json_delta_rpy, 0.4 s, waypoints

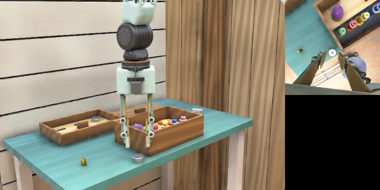R 470 -414 80, 0 0 -100, -100 -1 0, 53. Base. Camera 442 604 484, 1 -97 -24, -100 0 -2

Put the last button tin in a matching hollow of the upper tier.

{"arm": {"position": {"x": 0.8, "y": 0.4, "z": -46.8}}, "base": {"forward": 0.1, "left": 0.1, "turn_left": 0.0}}
